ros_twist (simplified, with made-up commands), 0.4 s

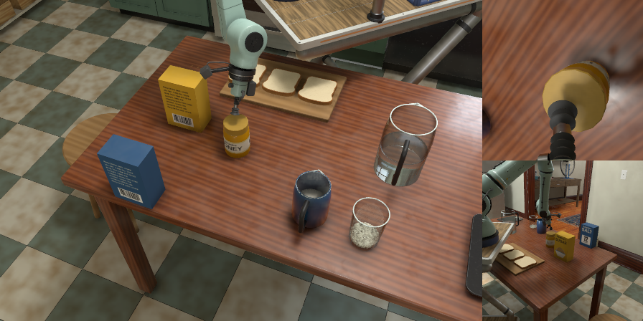R 604 349 139, 32 26 -91, 11 -96 -24, 40. Camera 872 1163 924, -21 -63 -75, -93 37 -4

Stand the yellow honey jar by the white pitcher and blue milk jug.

twist: {linear: {x: -0.002, y: -0.002, z: -0.020}, angular: {x: -0.20, y: 0.24, z: 0.00}}
gripper: {position: 0.000}
